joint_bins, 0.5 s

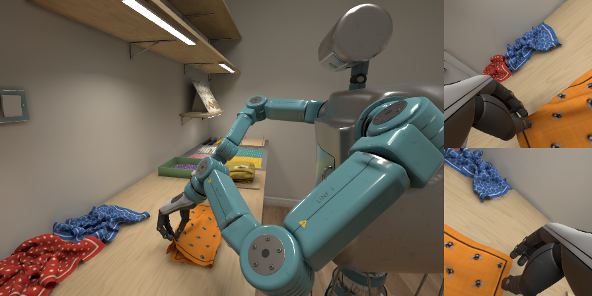R joints 105 28 -124 102 45 -61 106, 561 -146 839, 2 0 -100, 98 -18 2, 33, tips 14 23 125, 23 72 129, 3 70 127. L joints 52 26 -55 104 15 -91 64, 549 133 839, 2 1 -100, -98 -18 -2, 0, tips 16 -41 123, 21 -56 125, 4 -55 124. Torso joints 268. Base. Camera 308 655 1220, 20 -96 -22, -98 -20 1

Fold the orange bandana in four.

124 125 128 122 125 132 125 152 129 127 128 127 128 128 128 130 127 128 128 128 128 128 128 128 1 128 128 128 128 128 128 128 128 128 128 128 128 128
